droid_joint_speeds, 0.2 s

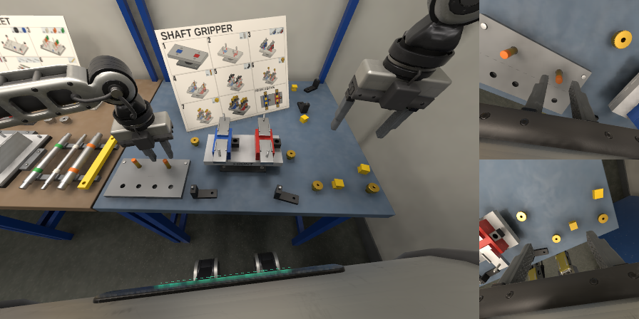R joints 103 72 -88 124 101 -99 -106, 345 -285 186, 0 0 -100, -36 -93 0, 82. L joints 86 48 -92 113 -95 86 -107, 402 178 73, 1 0 -100, 14 -99 0, 34. Torso joints 386. Base. Head -6 54. Camera 112 -7 429, 58 -6 -81, -10 -100 0

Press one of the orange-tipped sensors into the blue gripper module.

[0.00, 0.00, 0.00, 0.00, 0.00, 0.00, 0.00, 0.26, -0.15, -0.02, -0.07, -0.04, -0.13, -0.14, -0.01, 0.69, 0.000, 0.000, 0.000, 0.00, 0.00, 0.00]
